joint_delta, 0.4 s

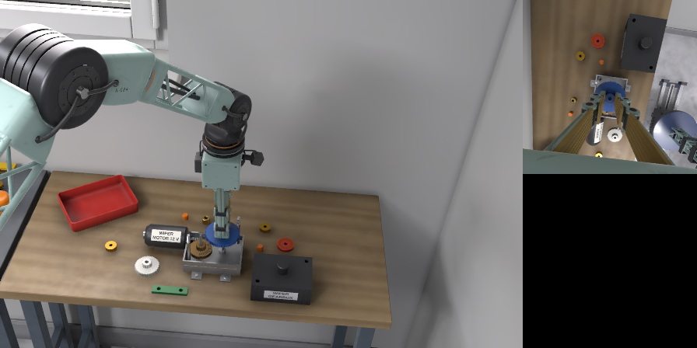R joints 33 51 78 0 50 57, 811 -498 123, 0 0 -100, -100 0 0, 24. Torso joints 143. Camera -290 -601 1237, 76 1 -65, 6 -100 5

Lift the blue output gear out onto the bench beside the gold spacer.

R497482459500562503476
